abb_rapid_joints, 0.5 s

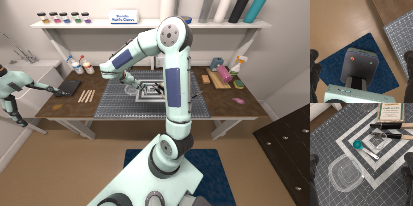R joints 10 21 22 115 -102 86 -150, 570 -391 980, 21 -63 -75, -97 -5 -24, 152, tips 0 -92 177, 15 90 178, -15 90 178. L joints -32 29 -14 73 -45 104 97, 591 113 1119, 0 0 -100, 31 -95 0, 152, tips 0 92 177, 15 -91 178, -15 -91 178. Torso joints 424. Camera 24 -54 1506, 43 -43 -79, -71 -70 0
T_ROB_R: MoveAbsJ [9.9,21.4,21.5,114.5,-101.8,86.2,-150.1], vmax, fine, tool0;
T_ROB_R: g_MoveTo 152.3;
T_ROB_R: Set_thumb [0.0,-91.8,176.7];
T_ROB_R: Set_index [15.2,90.2,178.2];
T_ROB_R: Set_middle [-15.2,90.2,178.2];
T_ROB_L: MoveAbsJ [-32.0,28.7,-13.9,73.3,-44.6,103.5,96.5], vmax, fine, tool0;
T_ROB_L: g_MoveTo 152.3;
T_ROB_L: Set_thumb [0.0,92.1,176.6];
T_ROB_L: Set_index [15.2,-90.6,178.0];
T_ROB_L: Set_middle [-15.2,-90.6,178.0];
Set_torso [424.1];

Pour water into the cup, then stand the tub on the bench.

T_ROB_R: MoveAbsJ [7.8,26.3,20.8,121.1,-116.2,83.8,-152.9], vmax, fine, tool0;
T_ROB_R: Set_thumb [0.0,-91.7,176.7];
T_ROB_R: Set_index [15.2,90.1,178.2];
T_ROB_R: Set_middle [-15.2,90.1,178.2];
T_ROB_L: MoveAbsJ [-32.0,28.7,-13.9,73.3,-44.5,103.5,96.6], vmax, fine, tool0;
